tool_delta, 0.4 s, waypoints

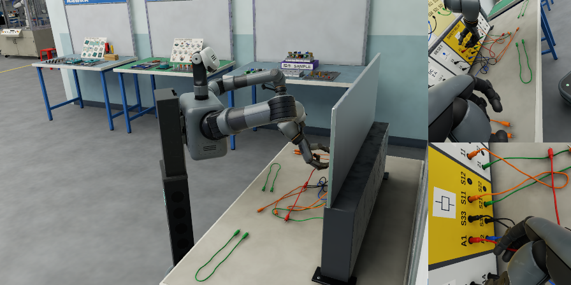R 444 742 1531, 96 27 -5, -25 77 -59, 37, tips 17 20 123, 26 73 124, 6 74 125, -13 41 66. L 323 731 2063, 0 100 0, -12 0 99, 14, tips 17 -25 108, 26 -68 109, 6 -43 75, -13 -40 67. Base. Camera 921, -2 39 92, 100 6 0

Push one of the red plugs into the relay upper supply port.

R486459495524474500499t500500500i500500500m500498500r500500500 L499499500t500499499i500500500m500500500r500500500 B500500500
